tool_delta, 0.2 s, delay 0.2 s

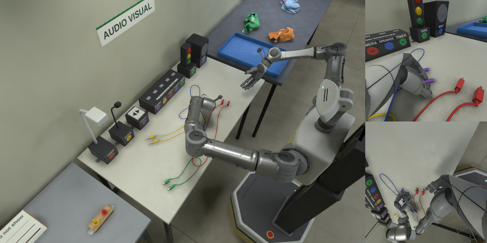R 392 1050 1146, -85 8 -52, 7 100 4, 104, tips 9 -10 133, 25 112 135, 6 113 135, -11 113 131. L 180 1203 1071, 42 86 30, 57 1 -82, 0, tips 18 -38 122, 19 -62 124, 7 -47 80, -11 -44 71. Base. Camera 1206, 0 79 61, 100 0 0

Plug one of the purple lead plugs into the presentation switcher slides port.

R500500500t500500500i500500500m500500500r500500500 L506500489500500500501t503474487i506525482m500500495r500500497
